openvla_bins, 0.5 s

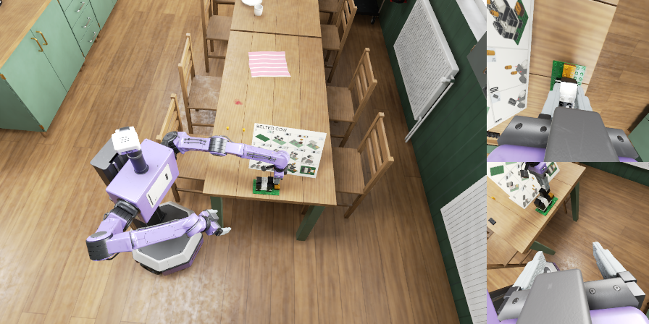R -102 268 1421, 48 10 87, 61 68 -41, 94. L 191 99 1820, -4 55 84, -6 83 -55, 30. Base. Camera 2431, 4 -55 -84

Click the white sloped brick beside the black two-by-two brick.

128 128 128 128 128 128 255 128 130 131 128 128 128 55 128 128 128
